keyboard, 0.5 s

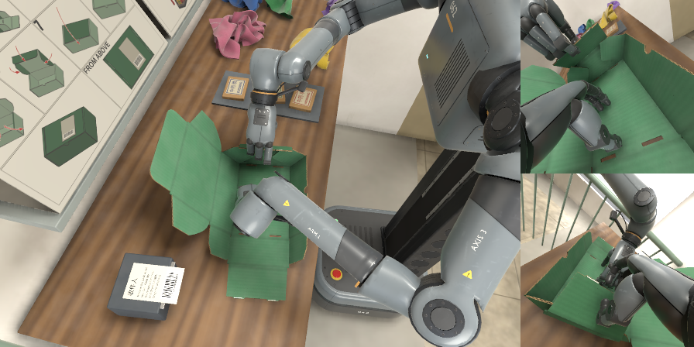R 24 693 534, -1 100 -1, -16 -1 -99, 17, tips 17 21 107, 26 65 109, 6 44 75, -13 40 66. L 2 789 413, -2 100 1, 7 1 -100, 63, tips 17 -7 124, 27 -86 125, 6 -86 125, -16 -87 121. Base. Camera 808, 2 83 56, 100 -2 0

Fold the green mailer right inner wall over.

R> d6 r38 w49 z28 thumb 0 -16 14 index 2 16 8 L> x15 index 0 1 -1 middle 0 0 -1
